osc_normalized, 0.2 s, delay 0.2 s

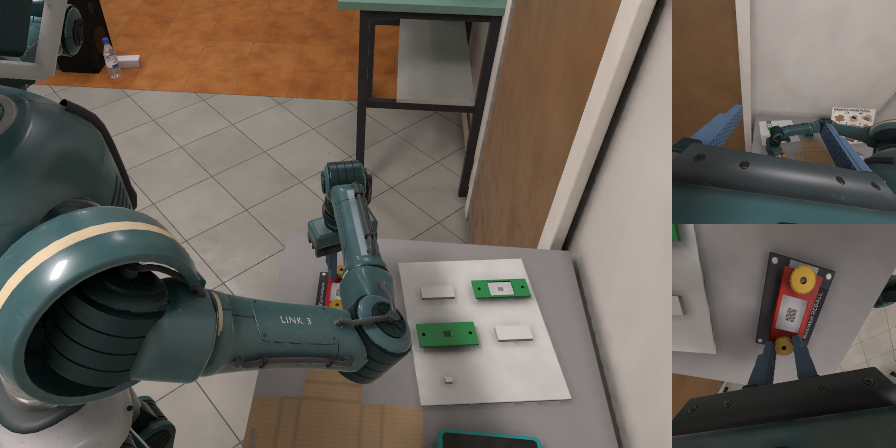R 465 -54 47, -1 1 -100, -95 30 1, 25. L 307 176 597, 57 -78 -23, -81 -58 -5, 110. Base. Camera 6 -604 864, 45 55 -70, 78 -63 0

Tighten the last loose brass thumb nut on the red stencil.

[0.000, 0.000, 0.000, -0.005, 0.006, -0.654, 0.79, 0.000, 0.000, 0.000, 0.000, 0.000, 0.000, -1.00, 0.000, 0.000, 0.000]
